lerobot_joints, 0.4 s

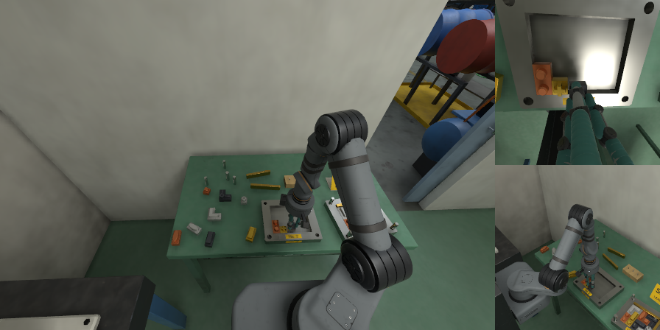R joints 48 -63 44 132 -2 5 -29, 430 -46 896, 0 0 -100, 69 -72 0, 21. Torso joints 860. Base. Camera 21 166 1696, 70 -3 -72, -4 -100 0
{"j1.pos": 48.0, "j2.pos": -63.0, "j3.pos": 43.6, "j4.pos": 132.1, "j5.pos": -2.4, "j6.pos": 5.3, "j7.pos": -29.2, "grip.pos": 16, "t1.pos": 860.5, "forward.pos": 0.0, "left.pos": 0.0, "turn_left.pos": 0.0}

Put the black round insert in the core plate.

{"j1.pos": 48.5, "j2.pos": -63.5, "j3.pos": 44.7, "j4.pos": 131.6, "j5.pos": -2.1, "j6.pos": 4.7, "j7.pos": -29.2, "grip.pos": 8, "t1.pos": 858.7, "forward.pos": -0.3, "left.pos": 0.0, "turn_left.pos": 0.0}
